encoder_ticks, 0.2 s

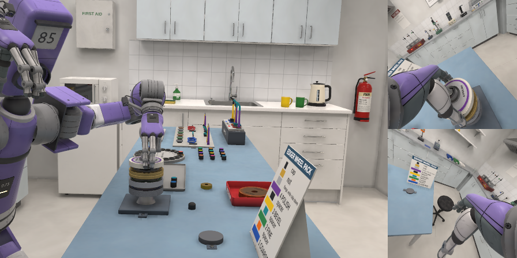R joints 38 132 45 114 -56 80 -132, 370 -198 363, 0 0 -100, 100 0 0, 96, tips 15 -12 123, 21 106 124, 4 106 125, -13 107 122. L joints 102 87 -46 133 109 -69 -1, 376 222 140, -1 -4 -100, -64 77 -2, 96, tips 16 7 124, 23 -104 125, 6 -103 125, -10 -43 56. Torso joints 348. Base. Camera 1038 -720 427, -47 87 -17, 88 48 3
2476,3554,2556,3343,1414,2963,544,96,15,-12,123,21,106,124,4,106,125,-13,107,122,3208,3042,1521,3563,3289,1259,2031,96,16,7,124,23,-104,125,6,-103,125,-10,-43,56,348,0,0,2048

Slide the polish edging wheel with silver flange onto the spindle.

2475,3554,2556,3342,1414,2963,544,96,15,-12,123,21,106,124,4,106,125,-13,107,122,3209,3040,1522,3562,3290,1255,2033,96,16,8,124,23,-105,125,6,-105,125,-10,-42,56,348,0,0,2048
